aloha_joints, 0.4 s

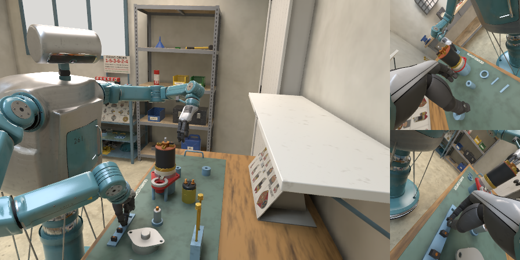R joints 40 57 -38 117 89 -73 -48, 399 -210 827, 0 0 -100, 1 100 0, 0, tips 15 37 124, 16 55 125, 6 44 66. L joints 90 51 -69 92 114 -81 -55, 500 207 973, 0 0 -100, 9 100 -1, 71, tips 16 -4 124, 24 -90 125, 7 -90 125. Torso joints 239. Base. Camera 689 -817 1327, -13 95 -30, 99 15 4
[1.576, 0.897, -1.209, 1.607, 1.998, -1.417, -0.961, 0.74, 0.016, -0.004, 0.124, 0.024, -0.090, 0.125, 0.007, -0.090, 0.125, 0.696, 1.003, -0.663, 2.043, 1.561, -1.274, -0.837, 0.00, 0.015, 0.037, 0.124, 0.016, 0.055, 0.125, 0.006, 0.044, 0.066, 0.239, 0.000, 0.000, 0.000]

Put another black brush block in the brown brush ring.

[1.576, 0.897, -1.209, 1.606, 1.998, -1.417, -0.962, 0.74, 0.015, -0.004, 0.124, 0.023, -0.089, 0.125, 0.007, -0.091, 0.125, 0.786, 0.964, -0.656, 2.079, 1.582, -1.341, -0.734, 0.00, 0.016, 0.043, 0.122, 0.017, 0.048, 0.123, 0.006, 0.044, 0.063, 0.239, 0.000, 0.000, 0.000]
